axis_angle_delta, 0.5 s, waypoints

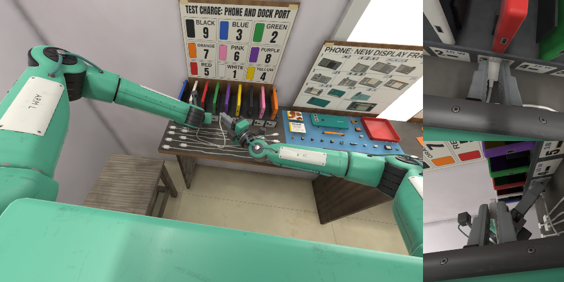R 632 29 116, 72 70 0, 0 0 -100, 11. L 693 134 32, 67 -1 -74, -1 -100 1, 15. Base. Camera 128 10 632, 58 8 -81, 14 -99 0

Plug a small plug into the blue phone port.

right position: 0.0 0.0 0.0; gripper: 0.0
left position: 0.0 0.0 -0.1; rotation: 0.12 0.99 0.05 0.1; gripper: 2.7
base: 0.0 0.0 0.0
